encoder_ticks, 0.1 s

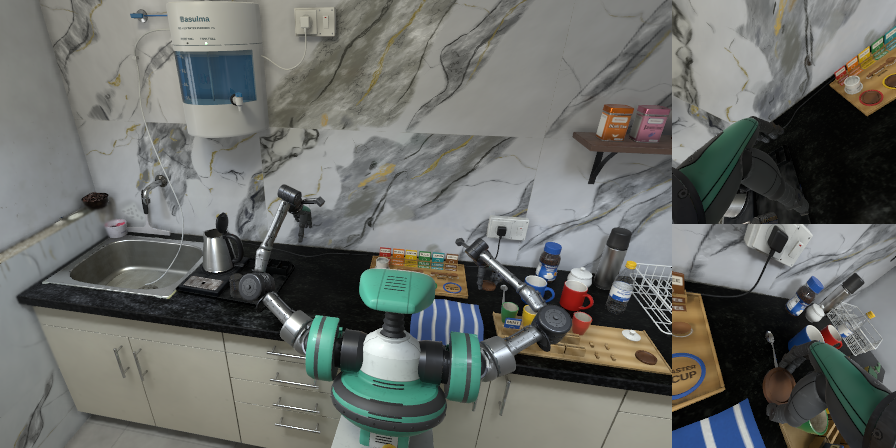R joints 138 62 -92 105 68 -108 84, 572 -335 109, 2 -2 -100, 63 -77 3, 54, tips 15 11 124, 24 80 125, 6 81 125, -10 43 56, -22 42 51. L joints 144 62 -62 85 86 -115 22, 490 365 308, 0 0 -100, -100 0 0, 96, tips 15 12 123, 21 -106 124, 4 -106 125, -13 -107 122, -28 -104 102. Torso joints 88. Base. Camera -796 -23 1010, 88 18 -45, 20 -98 -1
3613,2750,1003,3246,2823,820,3007,54,15,11,124,24,80,125,6,81,125,-10,43,56,-22,42,51,3689,2748,1344,3016,3024,743,2300,96,15,12,123,21,-106,124,4,-106,125,-13,-107,122,-28,-104,102,88,0,0,2048

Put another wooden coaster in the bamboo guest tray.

3619,2642,987,3196,2847,815,3071,39,16,23,123,23,73,125,6,74,124,-11,42,56,-22,42,51,3694,2745,1345,3011,3023,739,2299,96,15,12,123,21,-106,124,4,-106,125,-13,-107,122,-28,-104,102,87,0,0,2048
